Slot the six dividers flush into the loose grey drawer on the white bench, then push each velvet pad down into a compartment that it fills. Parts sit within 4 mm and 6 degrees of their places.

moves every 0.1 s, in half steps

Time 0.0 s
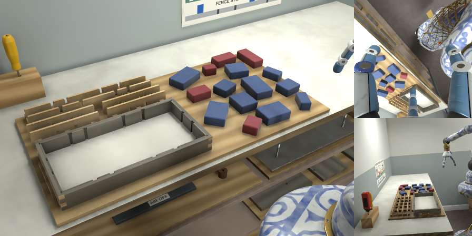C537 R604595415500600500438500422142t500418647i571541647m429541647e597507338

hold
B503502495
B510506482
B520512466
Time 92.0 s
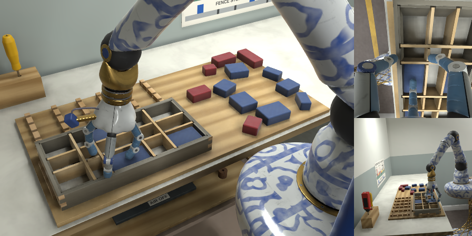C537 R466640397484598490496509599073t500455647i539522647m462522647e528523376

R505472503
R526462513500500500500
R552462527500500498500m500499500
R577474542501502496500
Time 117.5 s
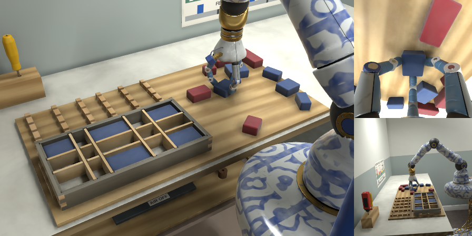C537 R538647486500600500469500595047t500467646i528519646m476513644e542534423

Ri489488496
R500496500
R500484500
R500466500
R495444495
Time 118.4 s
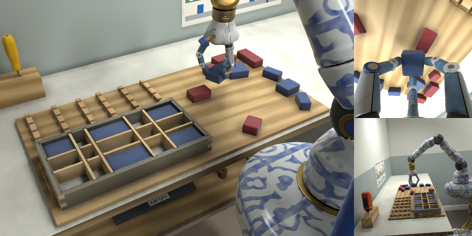C537 R531631481500600500460500592047t500466646i529517646m477513644e542525412

R400492427498442500500
R400498427498438500500
R400500429498438500500i489487495
R400500427498438500500
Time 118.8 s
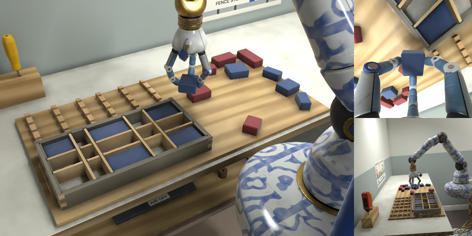C537 R510630464501600500425501566047t500466646i529517646m477513644e539523403

R402500427500438502500
R404500430500438502500
R408502432498440502500
R420508443498448500500
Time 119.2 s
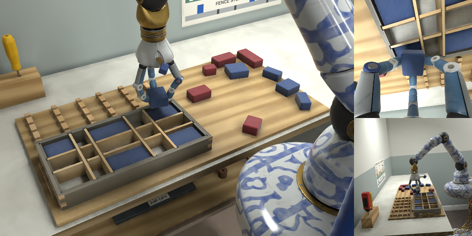C537 R486630446501600500402501518047t500466646i529517646m477513644e534524398

R438514455500460500500i490486495m505496498e472516488
R461518470500478502500e477514491
R481520484
R493512495
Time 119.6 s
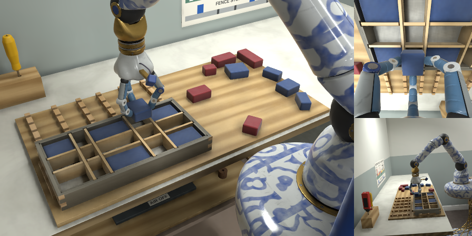C537 R476634439501600500400501499047t500466646i530516646m477513644e529527397

R498504500
hold
hold
R500504502500500502500m503496499
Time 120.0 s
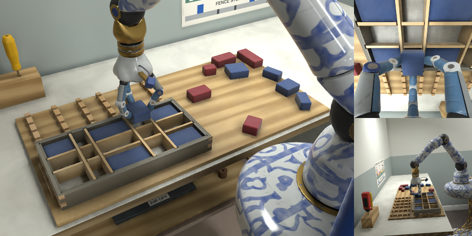C537 R476634439500600500400500499047t500466646i530516646m478513644e529527397

R500508502
R500512502
R500514500500498500500t500509498i491491497m503497499
R500514500t500503499i497497499m501499499
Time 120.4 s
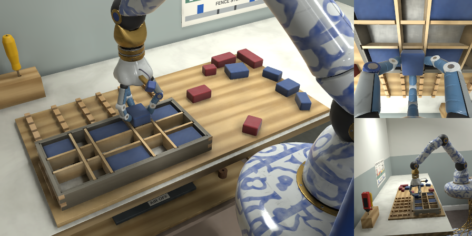C537 R476637439500600500400500498047t500465647i529516646m477513644e528528398

R500510500t500499500i501500500m500501500
R500508500t500499500i501500500m499501500
R500508500t500499500i502501500m498501500
R500506500t500498500i502501500m497501500
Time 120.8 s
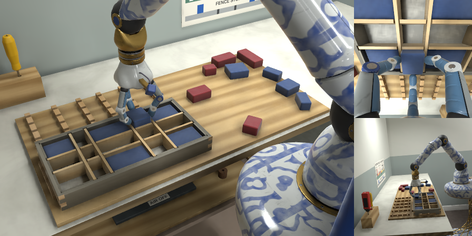C537 R476639439500600500400500498051t500463647i531517646m476514644e527529398

Rt500496500i504502500m494503501
Rt500496500m492505501
Rt500498500m492505502
R500498500i501501500
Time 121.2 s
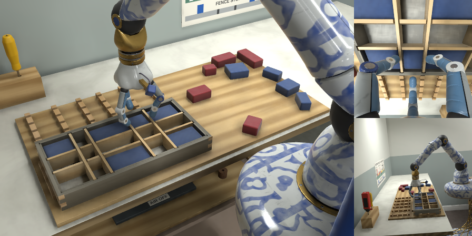C537 R476639439500600500400500498062t500460647i535519646m468518646e527529398

R500490500
R502482498498500500500
R509484487493500496500m499501500
R513490476487500493500
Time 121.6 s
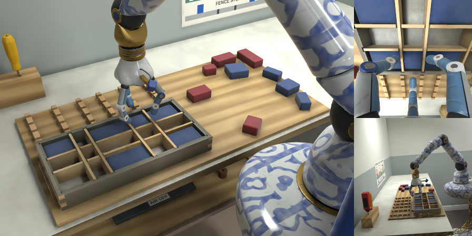C537 R477637438501600497400501498064t500460647i535520646m466519647e528528398

R516492471484500491500
R518494469482500488500
R518500471484500491500
R515508476485500491500
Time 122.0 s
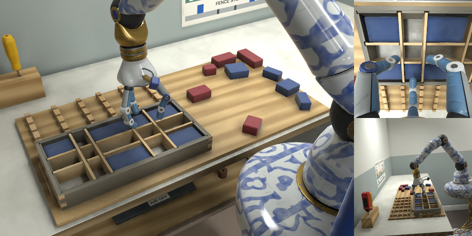C537 R481636431509598484400509498064t500460647i535520646m465520646e528528399

R509514485
R503518495
R502512498
hold
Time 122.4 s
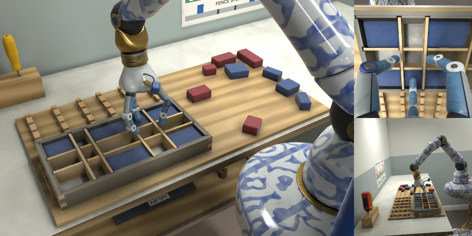C537 R482639429511598482401511497064t500460647i535520646m465520646e527530400

hold
hold
R504484501t500505500i496498500m504498500
R512468502500504500500t500504499i496498499m504497499
R538466506504516499500t500502500i499500500m501499500
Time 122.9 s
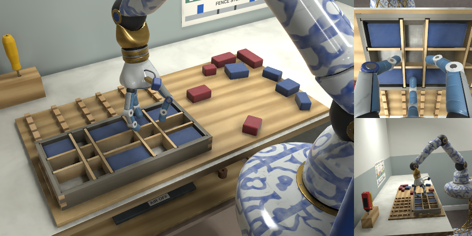C537 R483635429510598482401510499058t500463646i532519646m468519646e529528400

R565472511509528498500t500502500i498499500m502499500
R591480514511538498500t500506499i494496499m507496499
R611490518511544498500t500501500i499499500m501499500
R620496520511546496500t500505499i494497499m506496499
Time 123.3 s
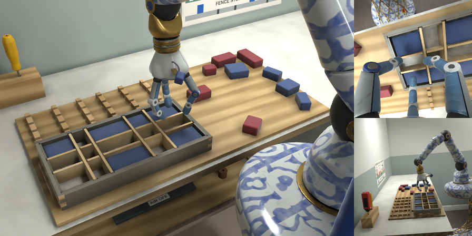C537 R499631432507599486403510522051t500467646i529517646m471516646e541519395

R620498520511548496500t500498501i502501501m497502501
R620498520511548498500
R623500519510546500500i503502501
R621504518510546500500
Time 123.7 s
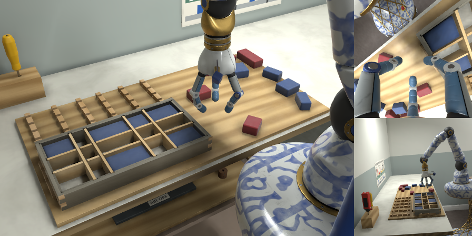C537 R529631438503600493420506560053t500465647i530517646m470517647e555512392

R613508519510546500500
R593518515508540500500e521494498
R571528512506530499500
R541530508504516499500
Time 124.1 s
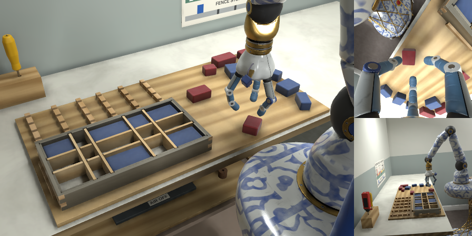C537 R549635441500600499441501581054t500465647i530518647m469518647e561510392

R520526504502506498500
R506516501
hold
hold
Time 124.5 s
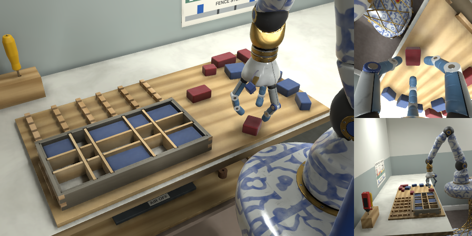C537 R551639442500600500443501582054t500465647i530518647m469518647e559511395

hold
R500506500
R500514500
R500522500
